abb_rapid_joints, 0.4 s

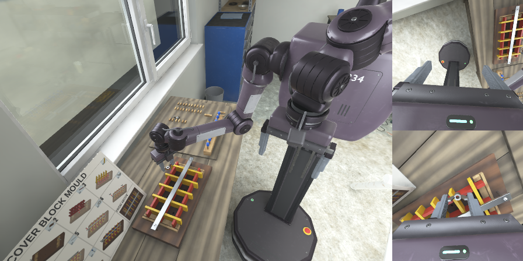R joints -1 8 31 94 42 -100 29, 354 -496 102, -1 -1 -100, -98 19 0, 41. L joints 159 4 -126 110 -34 55 -158, 375 -24 479, 0 0 -100, 0 -100 0, 110. Torso joints 855. Base. Camera 735 6 854, -58 -47 -66, -60 80 -5
T_ROB_R: MoveAbsJ [-0.6,8.2,30.7,94.1,41.8,-100.2,28.8], vmax, fine, tool0;
T_ROB_R: g_MoveTo 40.8;
T_ROB_L: MoveAbsJ [159.0,3.6,-125.9,110.3,-34.4,54.8,-157.5], vmax, fine, tool0;
T_ROB_L: g_MoveTo 110.0;
Set_torso [854.9];
Set_base [0.0,0.0,0.0];

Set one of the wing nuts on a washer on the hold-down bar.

T_ROB_R: MoveAbsJ [7.7,9.4,19.6,87.6,36.7,-99.9,28.6], vmax, fine, tool0;
T_ROB_R: g_MoveTo 30.8;
T_ROB_L: MoveAbsJ [159.0,3.7,-125.9,110.4,-34.4,54.8,-157.5], vmax, fine, tool0;
Set_base [0.1,0.1,0.0];
